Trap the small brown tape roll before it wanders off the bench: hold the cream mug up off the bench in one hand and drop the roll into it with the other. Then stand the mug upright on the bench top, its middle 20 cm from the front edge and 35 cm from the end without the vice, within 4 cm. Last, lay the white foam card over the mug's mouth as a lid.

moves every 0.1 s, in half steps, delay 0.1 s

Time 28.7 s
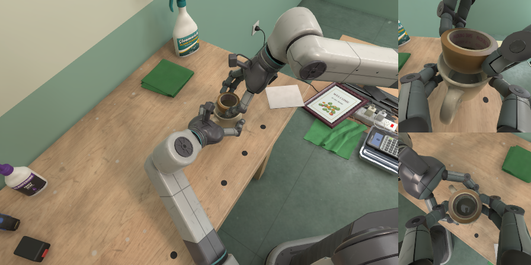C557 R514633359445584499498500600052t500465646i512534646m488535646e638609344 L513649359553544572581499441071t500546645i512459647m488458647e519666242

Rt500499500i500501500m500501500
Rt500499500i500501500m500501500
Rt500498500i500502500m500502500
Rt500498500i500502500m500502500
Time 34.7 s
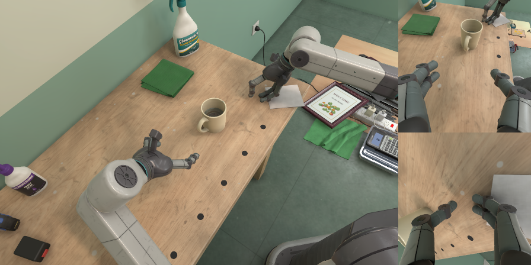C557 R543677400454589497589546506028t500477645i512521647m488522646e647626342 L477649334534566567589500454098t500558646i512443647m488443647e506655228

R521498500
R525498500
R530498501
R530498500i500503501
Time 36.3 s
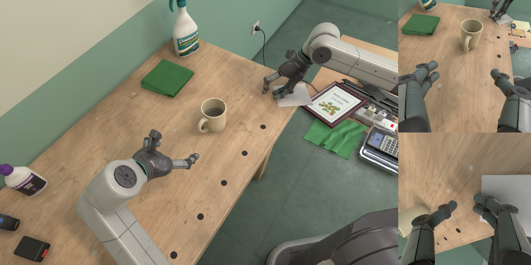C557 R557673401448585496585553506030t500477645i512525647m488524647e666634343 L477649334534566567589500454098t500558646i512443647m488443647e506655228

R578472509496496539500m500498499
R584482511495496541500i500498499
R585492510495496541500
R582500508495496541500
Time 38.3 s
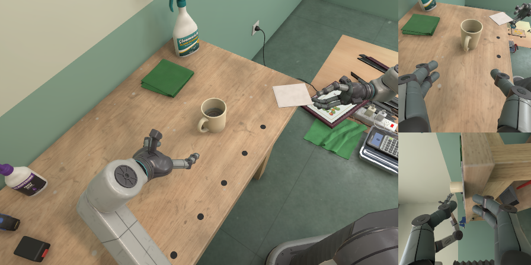C557 R597683398400502490502600500028t500477645i512522646m488522646e692661317 L477649334534566567589500454098t500558646i512443647m488443647e506655228

R456496486500498500500t500504500i500496500m500495500
R463496486i500496500
R479496491t500504500i500496500m500496500
Rt500501500i500499500m500499500
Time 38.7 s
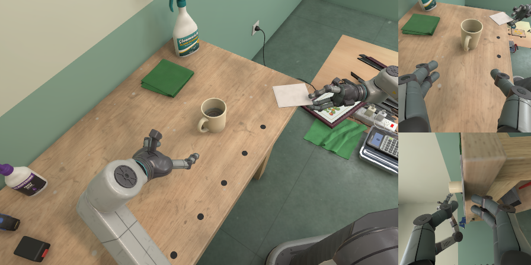C557 R588682396401503489503600500021t500481645i512519646m488518646e688662317 L477649334534566567589500454098t500558646i512443647m488443647e506655228

Rt500505499i500496499m500496499
Rt500503500i500496500m500496500
Rt500504500m500496500
Rt500503501i500497501m500496501
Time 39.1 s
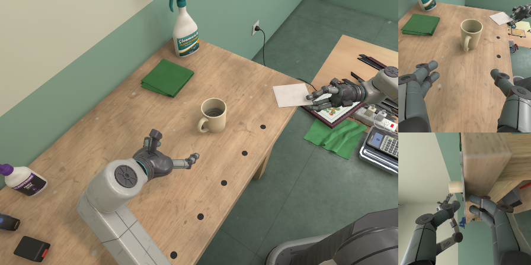C557 R588682396401503490503600500013t500484645i512515646m488514646e689662317 L477649334534566567589500454098t500558646i512443647m488443647e506655228

Rt500503500i500496500m500496500
Rt500504500i500495500m500495500
Rt500504500i500495500m500495500
Rt500504500i500495500m500495500
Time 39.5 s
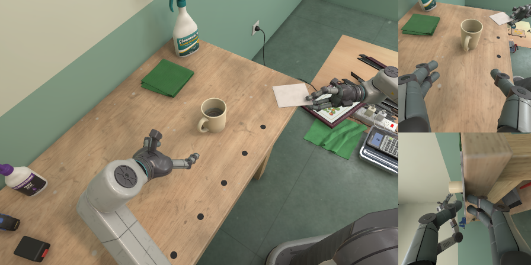C557 R588682396401503490503600500005t500488645i512511646m488510647e689662317 L477649334534566567589500454098t500558646i512443647m488443647e506655228

Rt500504500i500495500m500495500
Rt500499500i500498500m500499500
Rt500503499i500498499m500497499
Rt500507497i500496498m500495497
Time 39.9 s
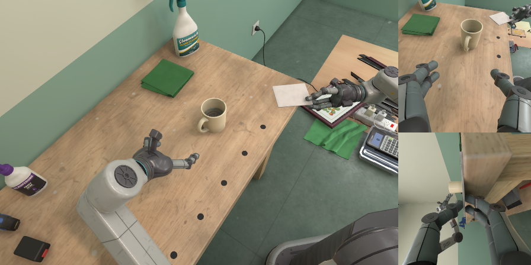C557 R588682396401503490503600500001t500489646i512508647m488507647e689662317 L477649334534566567589500454098t500558646i512443647m488443647e506655228

Ri500497498
R502494499t500507497i500496498m500495498
R501474497
R498448496i500495498m500494498e516494505
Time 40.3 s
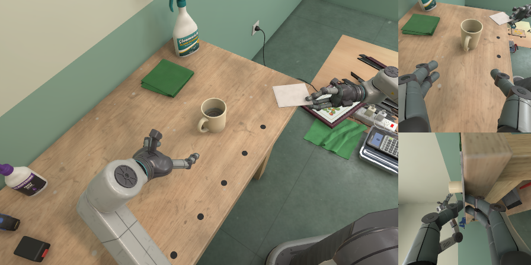C557 R588682396401503490503600500000t500491645i512507646m488507647e689662317 L477649334534566567589500454098t500558646i512443647m488443647e506655228

R490422494
R477410492
R456408483
R437418477501498502500
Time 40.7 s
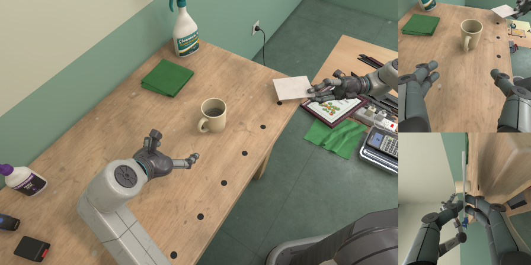C557 R585667395401503490503600500000t500491645i512508646m488507647e692661318 L477649334534566567589500454098t500558646i512443647m488443647e506655228

R416436471499496503500
R406454470
R397470463499498503500
R398480465
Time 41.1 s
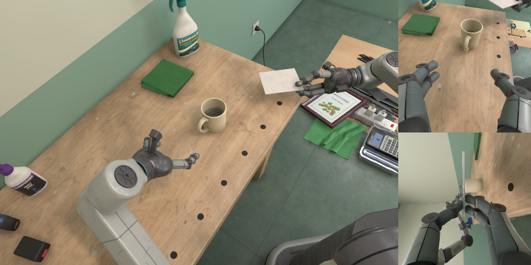C557 R567655389401502488502600500000t500491645i512508646m488507647e683660320 L477649334534566567589500454098t500558646i512443647m488443647e506655228

R399484462501498502500
R396482461
R399480457500498500500
R404480455
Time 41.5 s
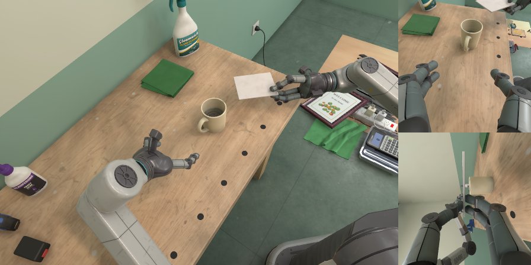C557 R545652382401501486501600500000t500491645i512508646m488507647e670658321 L477649334534566567589500454098t500558646i512443647m488443647e506655228

R407476451
R415480453501500497500e450486505
R427494458e454486503
R441510468
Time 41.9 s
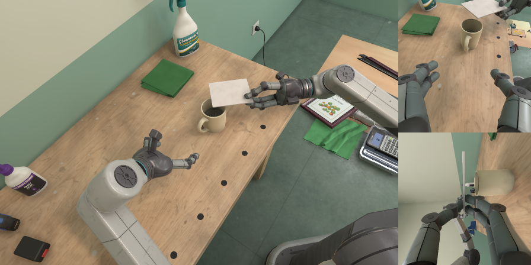C557 R526649372401502485502600500000t500491645i512508646m488506647e659656321 L477649333534566567589500454098t500558646i512443647m488443647e506655228

R459520479
R472524486
R490516494
R498502496502500499500
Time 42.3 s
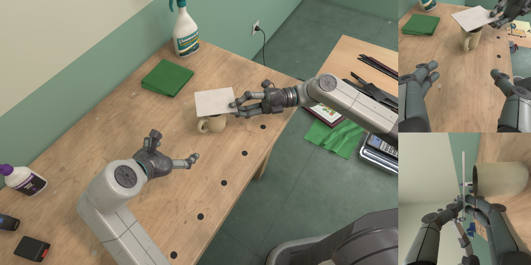C557 R518654368401502485502600500000t500491645i512508646m488506647e653655319 L477649334534566567589500454098t500558646i512443647m488443647e506655228

hold
hold
R504506498
R502514499
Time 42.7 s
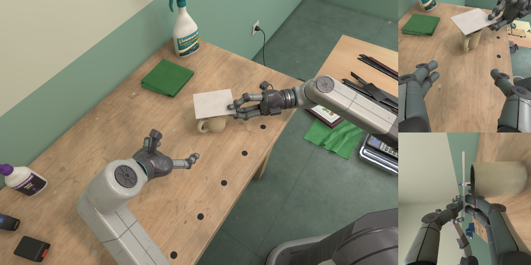C557 R518654368401503485503600501000t500491645i512508646m488506647e654655319 L477649334534566567589500454098t500558646i512443647m488443647e506655228

R502520499498500501500
R503516501
R504510500
hold
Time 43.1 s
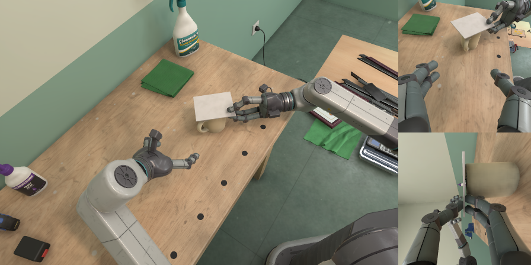C557 R518658369401502485502600500000t500491645i512508646m488507647e653655318 L477649334534566567589500454098t500558646i512443647m488443647e506655228

hold
hold
hold
Rt500506498i500496499m500496498
